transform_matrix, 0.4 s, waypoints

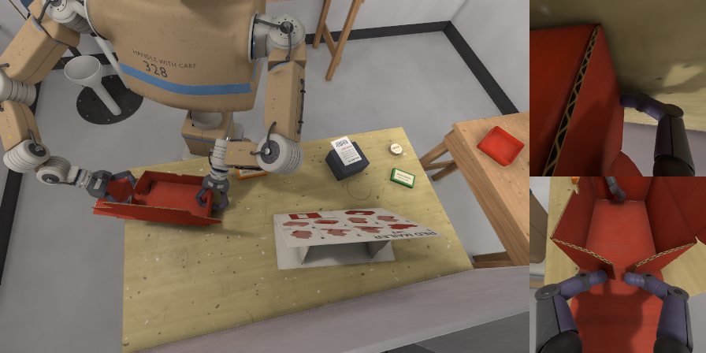R 375 -157 51, -6 75 -66, 100 8 0, 22, tips 0 -23 128, 0 16 126. L 373 100 9, 62 -16 -77, 3 98 -18, 5, tips 0 10 129, 0 -12 127. Base. Camera 595 296 889, -40 -2 -91, -16 99 5
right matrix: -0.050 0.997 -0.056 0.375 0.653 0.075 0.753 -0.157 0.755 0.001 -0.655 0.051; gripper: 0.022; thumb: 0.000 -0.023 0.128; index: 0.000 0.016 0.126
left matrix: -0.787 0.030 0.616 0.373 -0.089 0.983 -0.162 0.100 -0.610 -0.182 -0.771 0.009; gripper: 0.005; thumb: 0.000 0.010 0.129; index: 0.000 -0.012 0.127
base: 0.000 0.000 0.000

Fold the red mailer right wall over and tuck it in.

right matrix: -0.051 0.997 -0.057 0.374 0.668 0.076 0.740 -0.132 0.742 0.000 -0.670 0.051; gripper: 0.038; thumb: 0.000 -0.027 0.129; index: 0.000 0.026 0.130
left matrix: -0.786 0.038 0.617 0.372 -0.081 0.983 -0.163 0.100 -0.613 -0.178 -0.770 0.004; gripper: 0.000; thumb: 0.000 -0.007 0.117; index: 0.000 0.012 0.113
